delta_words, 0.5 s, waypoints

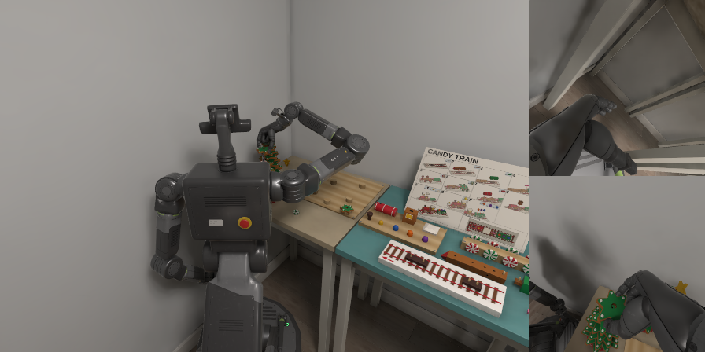R -34 550 1237, -27 91 -31, -74 1 67, 27, tips 15 16 124, 15 72 125, 7 45 63, -10 42 56, -22 42 51. L -144 1177 1066, 94 22 -25, -16 -33 -93, 96, tips 15 12 123, 21 -106 124, 4 -106 125, -13 -107 122, -28 -104 102. Base. Camera 1670, -3 49 87, 100 6 0

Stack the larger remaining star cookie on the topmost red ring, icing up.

R left 3 down 5 tipaway 1 close 16t502522496i503479495m500500500r500501499l501499500 L right 0 tipaway 0 B500500500
